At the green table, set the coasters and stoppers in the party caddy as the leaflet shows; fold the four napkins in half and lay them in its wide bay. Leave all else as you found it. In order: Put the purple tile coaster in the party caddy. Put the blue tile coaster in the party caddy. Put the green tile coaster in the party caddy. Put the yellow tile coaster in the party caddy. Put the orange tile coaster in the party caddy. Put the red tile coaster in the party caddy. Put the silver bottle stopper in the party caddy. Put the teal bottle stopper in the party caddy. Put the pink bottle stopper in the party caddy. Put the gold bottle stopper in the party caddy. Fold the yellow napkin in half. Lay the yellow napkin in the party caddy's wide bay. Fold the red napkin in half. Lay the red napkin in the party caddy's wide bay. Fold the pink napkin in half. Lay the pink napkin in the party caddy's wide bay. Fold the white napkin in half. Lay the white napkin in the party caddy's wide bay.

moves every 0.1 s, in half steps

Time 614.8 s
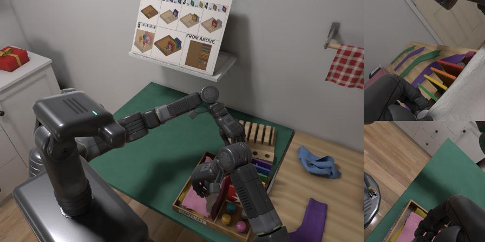C543 R513703382512599494413514547000t514544622i522555625m504555625r488551622l472552609e553687313 L540703429514597482441523577000t516456623i522443626m504445624r487449622l472447609e450677435

R508484493502500505500 L504484495504518502500
R505488494 L503488499504512502500
R502492496 L501490498502508501500
R499494497
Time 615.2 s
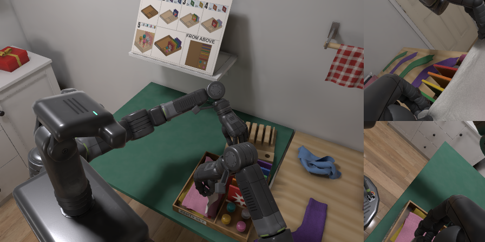C543 R514701381510599495412511547000t514544622i522555625m504555625r488551622l472552609e554686311 L541701428511598482448521583000t516455623i522443626m504444624r487449622l472447609e455672433

hold
hold
hold
hold
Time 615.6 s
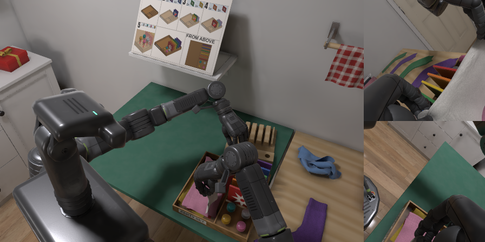C543 R514701381510599495412511547000t514544622i522555625m504555625r488551622l472552609e554686311 L541701428511598482449521583000t516455623i522443626m504444624r487449622l472447609e456672433

hold
hold
hold
hold
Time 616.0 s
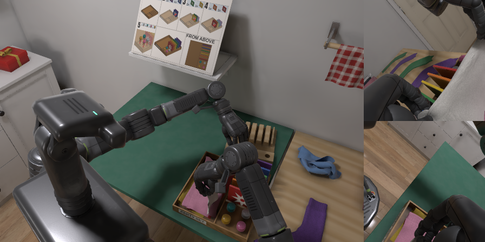C543 R514701381510599495412511547000t514544622i522555625m504555625r488551622l472552609e554686311 L541701428511598482449521583000t516455623i522443626m504444624r487449622l472447609e455672433

hold
hold
hold
hold
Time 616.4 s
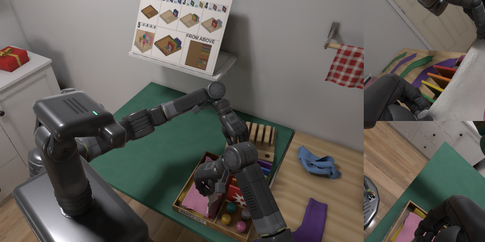C543 R514701381510599495412511547000t514544622i522555625m504555625r488551622l472552609e554686311 L541701428511598482449521583000t516455623i522443626m504444624r487449622l472447609e455672433

hold
hold
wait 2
L500498500
R499498497 L501498498
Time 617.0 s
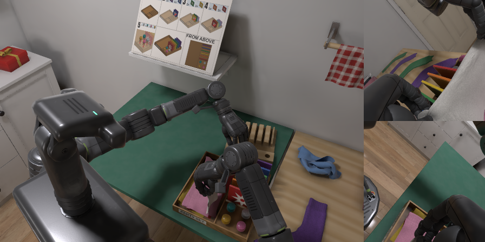C543 R514701381510599495412511547000t514544622i522555625m504555625r488551622l472552609e554686311 L541701428511598482449521583000t516455623i522443626m504444624r487449622l472447609e456672433

R501498498 L504498497
R502498496 L504498495
R504498495 L507498494
R504498495 L508500493498500499500
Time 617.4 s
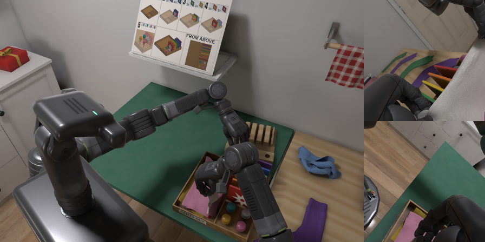C543 R515701381510599495412511547000t514544622i522555625m504555625r488551622l472552609e554686311 L543701428511598482449521583000t516455623i522443626m504444624r487449622l472447609e457671432

R505498494 L511500492
R505498494 L510500493498500499500
R505498494499500497500 L510500493498500499500
R504498495 L510500493
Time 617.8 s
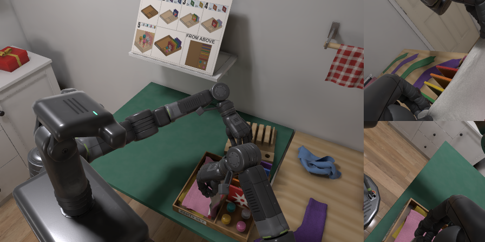C543 R516701380510599495412512547000t514544622i522555625m504555625r488551622l472552609e554686310 L545702426512597480449523583000t516455623i522443626m504444624r487449622l472447609e459670430

R504498497 L507498494499500497500
R502498496 L504498495499500497500
L502498496
R499498497 L502498496
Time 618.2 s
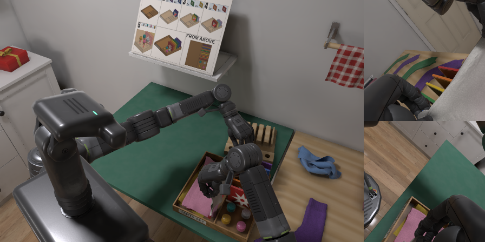C543 R517701379511599494412512547000t514544622i522555625m504555625r488551622l472552609e555685309 L547702425513597480449524582000t516455623i522443626m504444624r487449622l472447609e461670429

hold
hold
hold
hold
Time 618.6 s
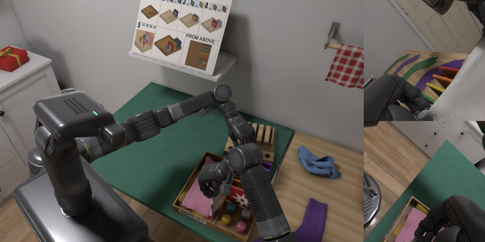C543 R517701379511599494412512547000t514544622i522555625m504555625r488551622l472552609e555685309 L547702425513597480449524582000t516455623i522443626m504444624r487449622l472447609e461670429

hold
L496500500
R496502498 L495502502498500499500
R496506500498500499500 L495506502
R496510500499500497500 L492510503496500498500
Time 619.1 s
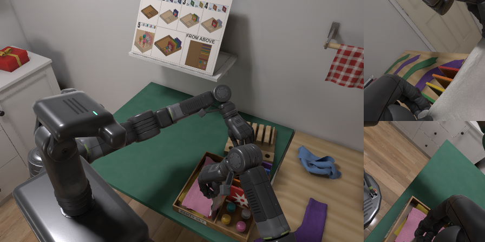C543 R517701379511599494412512547000t514544622i522555625m504555625r488551622l472552609e555686309 L547702425513597479449525582000t516455623i522443626m504445624r487449622l472447609e461670429

R496510500499500497500 L491514505
R493510501 L489514504497500496500
R489510504499500497500 L487512505497500496500
R485510504 L483512508
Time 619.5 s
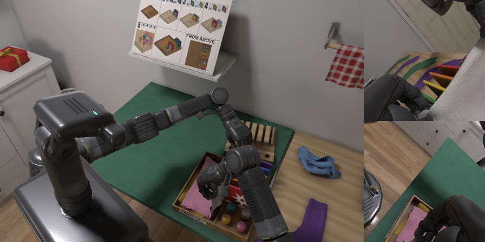C543 R517704380512599493413514547000t514544622i522555625m504555625r488551622l472552609e554687309 L545706426515596477449528582000t516455623i522443626m504444624r487449622l472447609e459673430

R482510505497500496500 L480510510496500498500
R481512507497500496500 L477510511
R480512510498500495500 L474510512e479510517
R478512509 L474510512498500499500
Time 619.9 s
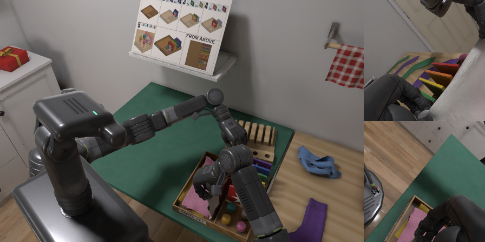C543 R514707382515599492413517547000t514544622i522555625m504555625r488551622l472552609e553687312 L541708428516596475450529581000t516455623i522443626m504444624r487449622l472447609e455676432

R478510509497500496500 L475510510496500498500
R479512508497500496500 L478510509
R479514508498500495500 L478512509498498499500
R481516507 L480514510
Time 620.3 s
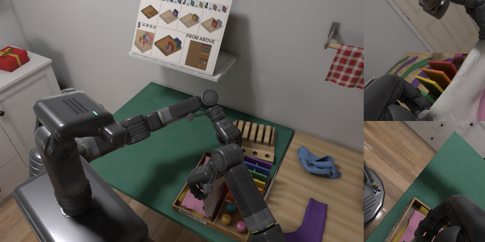C543 R510710384518598490414520546000t514544622i522555625m504555625r488551622l472552609e551688316 L537711431516595474450531581000t516455623i522443626m504444624r487449622l472447609e450679434

R481518507499500497500 L481514509498498499500
R481518507497500496500 L481514509498498499500
R481516509498500495500 L481516507
R481516507 L483514508501498498500
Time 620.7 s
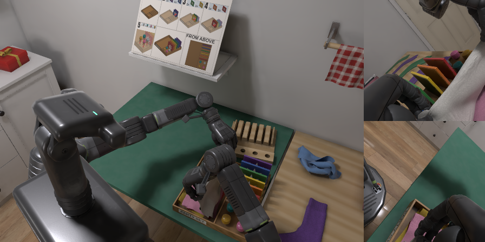C543 R506714385520597489414523546000t514544622i522555625m504555625r488551622l472552609e550690319 L534714432517595473449532579000t516455623i522443626m504444624r487449622l472447609e446683435

R485512504499500497500 L486510507501498498500
R490508502 L489506504498498499500
hold
hold
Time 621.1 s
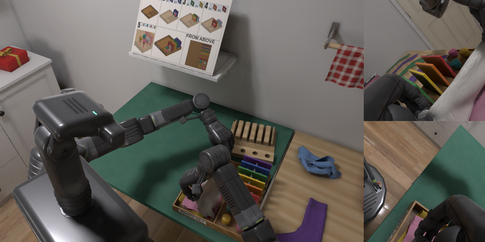C543 R505716386521597488414524546000t514544622i522555625m504555625r488551622l472552609e548691320 L532716434518594473448533579000t516455623i522443626m504444624r487449622l472447609e444684436

hold
R502494496 L502494496
R505490494 L504490495
R509482491502500501500 L510484493502502501500
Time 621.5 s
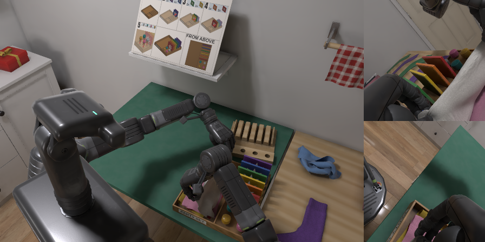C543 R505715386521597489414524546000t514544622i522555625m504555625r488551622l472552609e549690320 L532715433518594472448533579000t516455623i522443626m504444624r487449622l472447609e445684436

R513478491503500504500 L513478491
R517476488 L517474488502504501500
R517474488503500504500 L517474488
R517474488503500504500 L519474489502502501500
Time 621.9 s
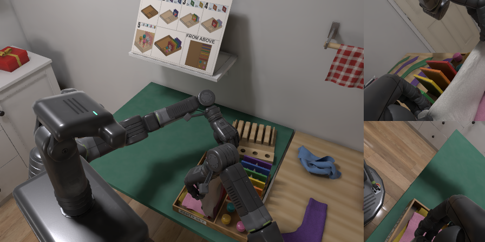C543 R509710384519598491414521546000t514544622i522555625m504555625r488551622l472552609e551689317 L536711431517595473449532580000t516455623i522443626m504444624r487449622l472447609e449681435

R516476490502500505500 L516476490502502501500
R514478489 L516478490504502502500
R513478491503502504500 L517478488
R513478491502500505500 L517478488504500502500
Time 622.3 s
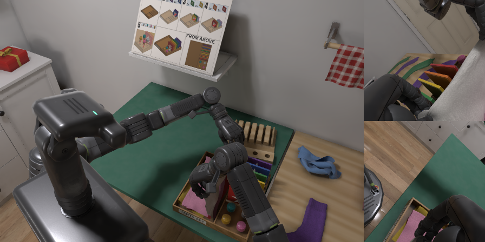C543 R512705382516598492413517547000t514544622i522555625m504555625r488551622l472552609e553687314 L540707429516595475450530581000t516455623i522443626m504444624r487449622l472447609e453677433

R513480491502500505500 L517478488504500502500
R511482490503500504500 L517480488504500502500
R511484490503500504500 L516482490504500502500
R511484492502500505500 L516484490
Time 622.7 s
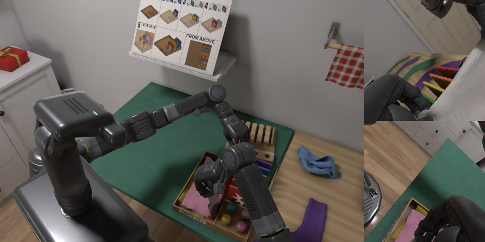C543 R515702381512599494413514547000t514544622i522555625m504555625r488551622l472552609e554686311 L544703427514596477449527582000t516455623i522443626m504444624r487449622l472447609e457673431

R510488493 L513488491502500501500
R507492494 L512492493502500501500
R504496495 L510496493
R503500495 L507500494
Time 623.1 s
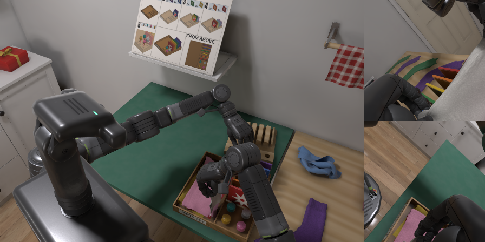C543 R517701380511599494413513547000t514544622i522555625m504555625r488551622l472552609e554686310 L547702426513597478449526582000t516455623i522443626m504444624r487449622l472447609e460670429

R502502496 L504502495
R499504497 L504506497
R499506497 L501508498
R496508498 L498510499499500497500
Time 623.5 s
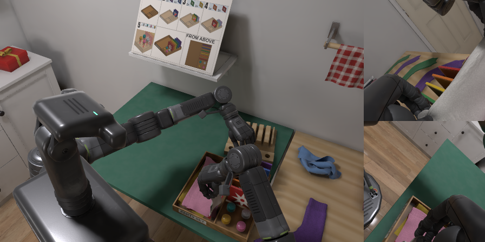C543 R517702379511599494413513547000t514544622i522555625m504555625r488551622l472552609e554686309 L548704425514597478449526582000t516455623i522443626m504444624r487449622l472447609e462670428

R496508500499500497500 L497510501
R493510501 L494512504498500499500
R489512504499500497500 L489512504498500499500
R484514506497500496500 L484512506496500498500
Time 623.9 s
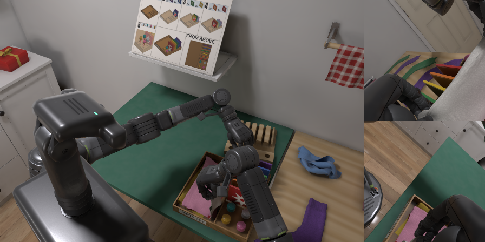C543 R516705380513599493413514547000t514544622i522555625m504555625r488551622l472552609e554687309 L547707425514596476450528582000t516455623i522443626m504444624r487449622l472447609e461672428

R479512508498500495500 L482512509
R476512509498500495500 L480512510497500496500
R475514510498500495500 L477514511
R475516510 L476514513496500498500
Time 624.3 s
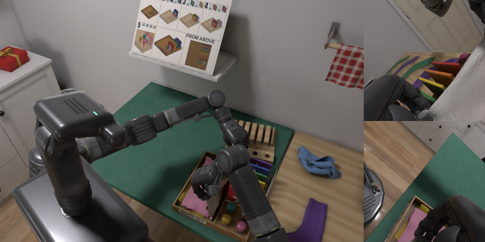C543 R512708382516598491413518547000t514544622i522555625m504555625r488551622l472552609e553688313 L543710427516595475450530581000t516455623i522443626m504445624r487449622l472447609e457676430

R477516511498500495500 L477514511496498498500
R479518508 L480516510
R479516508497500496500 L481516509e479512512
R479516508497500496500 L481516509498498499500e479512512
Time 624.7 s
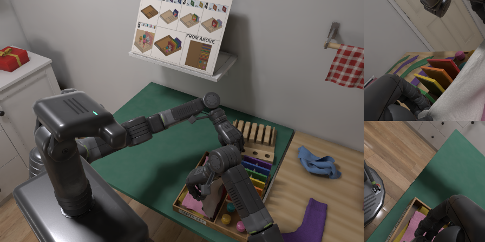C543 R509712384518598490414521546000t514544622i522555625m504555625r488551622l472552609e551689316 L539714429517595474449531580000t516455623i522443626m504445624r487449622l472447609e453679432

R479516508 L478516509498496499500e477514511
R481516507500500496500 L480514510
R481516507 L483514508
R485514504499500497500 L486512507499498497500
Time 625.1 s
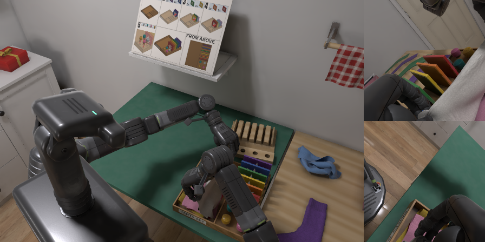C543 R505715386521597489414523546000t514544622i522555625m504555625r488551622l472552609e549691319 L536717431517595473448532579000t516455623i522443626m504444624r487449622l472447609e449682434

R490508502 L489508504
L495502502500498500500
R496500500
L498496499
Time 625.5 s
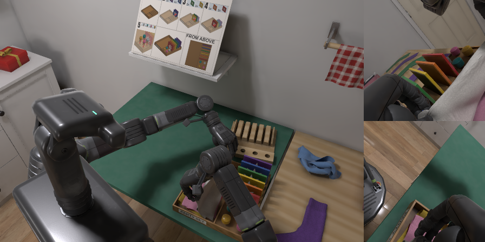C543 R505716386521597489415524546000t514544622i522555625m504555625r488551622l472552609e548691319 L535718432518595473447533579000t516455623i522443626m504444624r487449622l472447609e447684434

hold
hold
R496500498 L496500500
R494502499 L495502502500498500500
R491508500 L489506504500494500500
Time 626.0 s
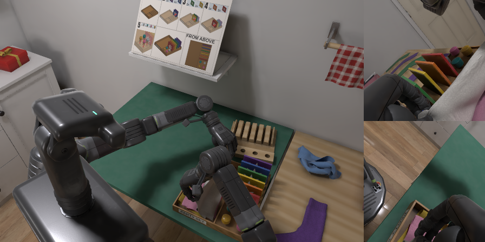C543 R505716386521597489415524546000t514544622i522555625m504555625r488551622l472552609e548691320 L535718432518595473447533578000t516455623i522443626m504444624r487449622l472447609e446684435

R489510504499500497500 L484508506498490499500
R488512503 L481510509499488497500
R487512505 L481510509499490497500
R488512503 L483510508500490500500
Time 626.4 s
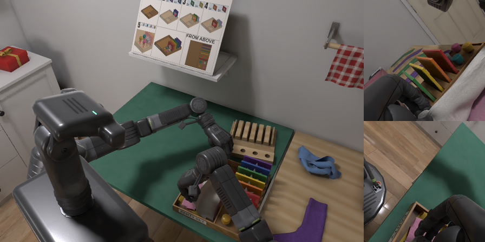C543 R502719387522597488415525546000t514544622i522555625m504555625r488551622l472552609e547692321 L531720434521594474442534574000t516455623i522443626m504444624r487449622l472447609e440688436

R489512504 L484510506500490500500
R490512502 L484510506498490499500
R489512504499500497500 L483510508498490499500
R488512503 L484510506498488499500
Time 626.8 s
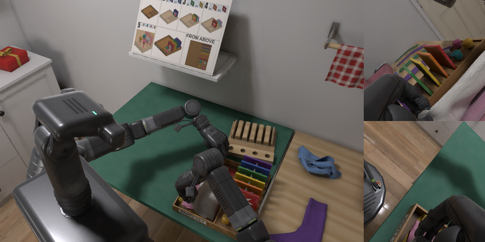C543 R500722389523597488415526546000t514544622i522555625m504555625r488551622l472552609e546694322 L528723435523594475437534570000t516455623i522443626m504444624r487449622l472447609e434692437

R487512505 L483508508499488497500
R488512503 L484508506499488497500
R489512504 L484506506499488497500
R489512504 L485506504498488499500
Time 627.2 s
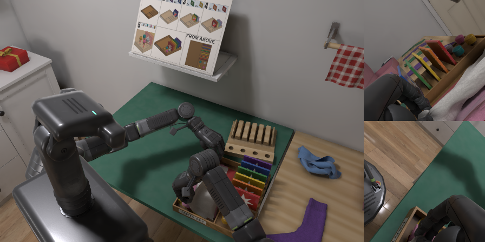C543 R498725390523596487415526546000t514544622i522555625m504555625r488551622l472552609e544695323 L525725437527593476431536563000t516455623i522443626m504444624r487449622l472447609e427695438

R489510504499500497500 L486506507498488499500
R488510503 L486506507499488497500
R490510502 L486506507499488497500
R491508500 L489504504
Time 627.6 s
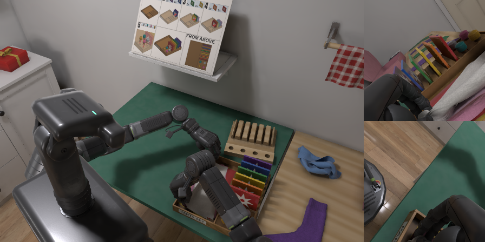C543 R496727391524596487415528546000t514544622i522555625m504555625r488551622l472552609e543696325 L522727439530593477427537557000t516455623i522443626m504444624r487449622l472447609e421698438

R494502499 L493502501500496500500
hold
L501498498500498500500
hold
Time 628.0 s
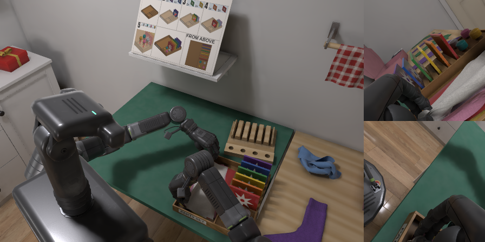C543 R495728391524596487415528546000t514544622i522555625m504555625r488551622l472552609e542696325 L521727439530593478425538555000t516455623i522443626m504445624r487449622l472447609e420698438

hold
R498498499 L498496499500498500500
R496498498i498489496 L496498498500496500500
R494498499t502511496i498492497m500497499r500501500l500502500 L496498500500494500500t501489496i498510497m500503499r500499500l500499500
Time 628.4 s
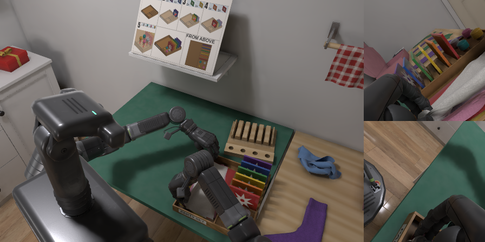C543 R495728392524596487415528546000t514544622i522555625m504555625r488551622l472552609e542696326 L521727439531593478424538553000t516455623i522443626m504445624r487449622l472447609e419699438

R494498499t501500500i499498499m500501500r500505500l500506500 L496498500500492500500t500501499i499504498m500499500r500495500l500495500
Rt501493502i499503500m500503501r500507500l501506500 L497498501500492500500t499508501i499500499m500498500r500493500l500493500
R498498499t502491502i500503500r500506499l500506500 Lt500509502m500497501
Rt502488502i500506500m500504500r500506500l500507500 L499498497500498500500t500511502i500496500m500495501r500494500l500494500
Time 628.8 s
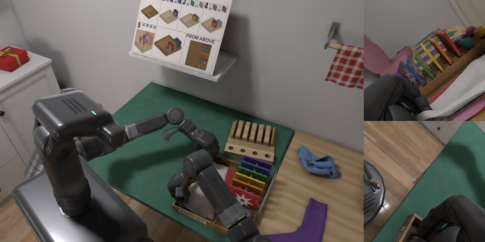C543 R494728392524596487415528546006t515537624i521557625m504558625r488558621l472559609e542696326 L521727440532593479422538550006t515463624i521443625m504442625r487442622l472440609e417699438

Rt500495501i500503500m500502500r500502500l500504500 L500498496500498500500t500506501m500497501
Rt500495500i500505500m500505500r500505500l500506500 L499498497t500505500i500494501m500495500r500495500l500495500
Rt500499499i500502500m500502500r500502500l500502500 L499496497500498500500t500501500i500498501m500498500r500498500l500498500
R501496498t500495499i500505500m500506500r500506500l500506500 Lt500504500i500495500m500495500r500495500l500495500
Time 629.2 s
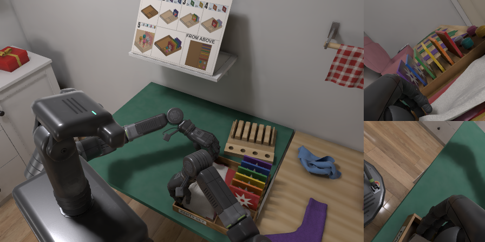C543 R494728392524596487415528546016t515531624i521562625m504562625r487563622l472565609e542696326 L521727440532593480421538549016t515469625i521437626m504438625r487437622l472435609e416700438

R499494497t500498500i500502500m500502500r500502500l500502500 L499494497502498501500t500501500i500499500m500499500r500498500l500498500
R498492499t500494500i500506500m500506500r500506500l500506500 L496492498502498501500t500506500i500494500m500494500r500494500l500494500
R496488500t500497500i500503500m500502500r500503500l500503500 L494486499502496501500t500501500i500499500m500499500r501499500l500499500
R493486501t500494500i500506500m500505500r500506500l500506500 L493484501501496503500t500506500i500494500m500494500r501494500l500494500
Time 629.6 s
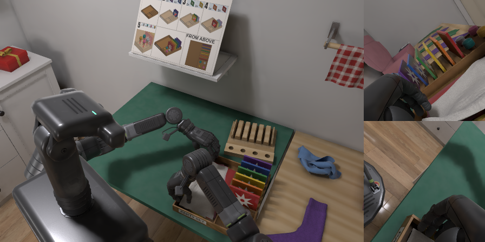C543 R494726392524596487415528546026t515526624i521567625m504567625r487568622l472570609e542696327 L520726440532593481420537547024t515473625i521433626m504433625r488433622l472431609e415699438

R493484501t500498500i500502500m500502500r500502500l500502500 L492482503t500501500i500499500m500499500r500499500l500499500
R493484501t500495500i500505500m500506500r500505500l500505500 L492482503501498503500t500507500i500494500m500494500r500494500l501494500
R492482503t500498500i500502500m500503500r500502500l500502500 L492480503503498504500t500501500i500499500m500499500r500499500l501499500
R488480503t500494500i500506500m500506500r500506500l500505500 L490478502503498504500t500506500i500494500m500494500r500494500l500494500
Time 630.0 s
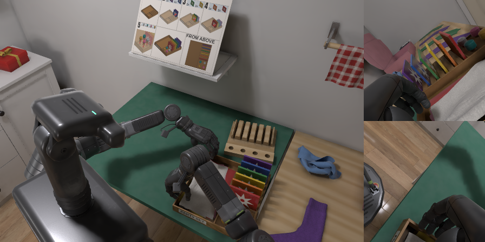C543 R492723393524596487415528546035t515522624i521572625m504572625r487573622l472575609e541695329 L518722441530594483419535547033t515477625i521429626m504429626r488428622l473426609e413697440

R484478506501500503500t500497500i500502500m500502500r500502500l500502500 L484476506503498504500t500501500i500499500m500499500r500499500l500499500e485484513
R481476507503500504500t500494500i500506500m500505500r500506500l500506500 L479474508503498504500t500506500i500494500m500494500r500494500l500494500e482482516
R480474510503500504500t500498500i500502500m500502500r500502500l500502500 L478472509503498504500t500501500i500499500m500499500r500499500l500499500
R478472509503500504500t500494500i500506500m500506500r500506500l500506500 L478472509502498505500t500506500i500494500m500494500r500494500l500495500
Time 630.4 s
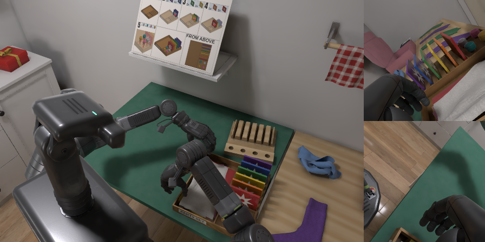C543 R488719395522597488415525546045t515517624i521577625m504577625r487578622l472579609e540694333 L514718443528595485417532546042t515481625i521424626m504425626r488424622l472422609e410694442

R478472509502500505500t500498500i500502500m500502500r500502500l500502500 L478472509t500501500i500500499m500499500r500499500l500499500
R479474508502500505500t500494500i500506500m500506500r500506500l500506500 L478472509503500504500t500506500i500495500m500494500r500494500l500494500
R481476509503500504500t500498500i500502500m500502500r500502500l500502500 L478472509503500504500t500502500i500499500m500499500r500499500l500499500
R484480506503500504500t500495500i500504500m500504500r500504500l501504500 L483478508503498504500t500507499i500493500m500494499r500494500l500496500
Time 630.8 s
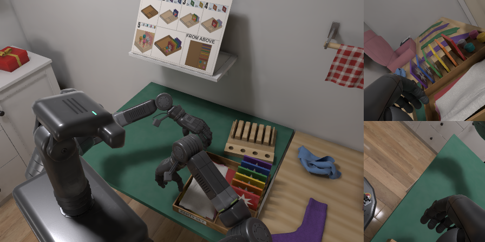C543 R483714398519598490414522546055t515512624i521582625m504582625r487583622l472585609e538692337 L509712446525596486416529546050t515486625i521421626m504420626r488420622l472418609e407691444

R489486504 L489484504m500496500l500496500
R496492500 Lm500496500
L499496497499500502500
hold
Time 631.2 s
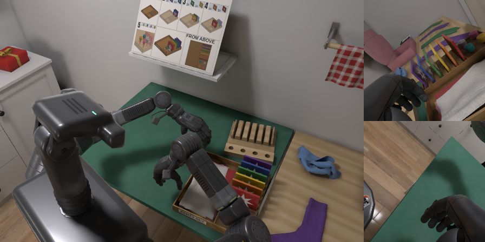C543 R483713398518598490414521546059t515509624i521584625m504584625r487585622l473587609e537692338 L508711446524596487415528545059t514491624i521416625m504416625r488416622l472413609e406690445

hold
L499498497
hold
hold
R500498496
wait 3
B496501500
